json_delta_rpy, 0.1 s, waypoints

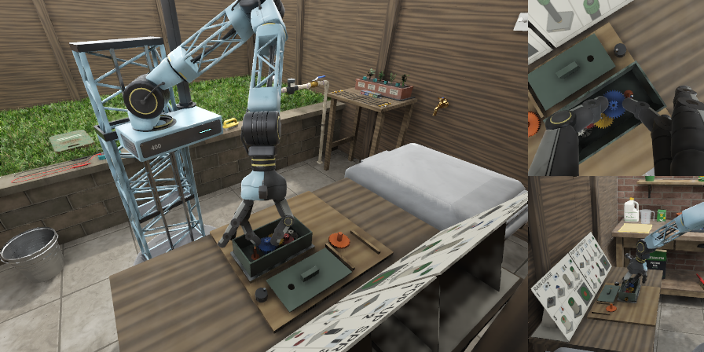R 693 -21 940, 29 -27 -92, -73 -68 -3, 23, tips 0 -25 176, 30 106 172, 0 21 178, -30 94 177. Camera 1068 -360 1434, -63 57 -52, 69 73 -3

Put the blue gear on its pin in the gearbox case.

{"arm": {"position": {"x": 0.1, "y": 0.1, "z": 0.1}, "grip": 0.06, "thumb": {"thumb_x": 0.0, "thumb_y": 2.5, "thumb_z": -1.5}, "index": {"index_x": 0.0, "index_y": 9.0, "index_z": -6.5}, "middle": {"middle_x": 0.0, "middle_y": -4.5, "middle_z": -2.0}, "ring": {"ring_x": 0.0, "ring_y": 14.5, "ring_z": -7.5}}}
